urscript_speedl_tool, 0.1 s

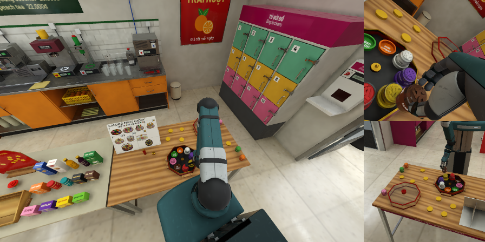R 106 925 424, 1 100 0, 4 0 100, 35, tips 15 21 124, 21 71 125, 4 71 125. Base. Head -25 48. Camera 1066, 0 74 67, 100 0 0

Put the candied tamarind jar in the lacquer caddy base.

speedl(in_tool([0.212, -0.014, 0.001, -0.01, 0.01, -0.66]), a=5)
rq_move(201)
set_thumb([0.000, 0.000, 0.000])
set_index([0.000, 0.000, 0.000])
set_middle([0.000, 0.000, 0.000])
set_base([0.000, 0.000, 0.00])
set_head([0.00, 0.00])
